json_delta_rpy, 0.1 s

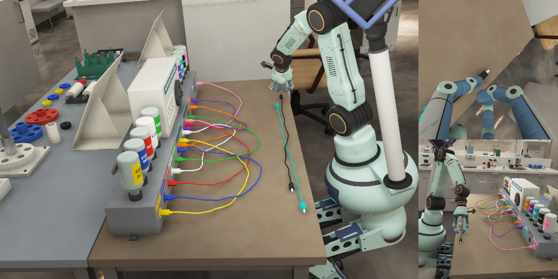R 128 -427 61, -13 -56 -82, -94 -20 28, 17, tips 0 -19 146, -10 -6 127, -17 10 147. Base. Camera 560 1313 767, -4 -88 -47, -99 9 -9

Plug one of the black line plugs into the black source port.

{"arm": {"position": {"x": -0.2, "y": -0.4, "z": -0.5}}}
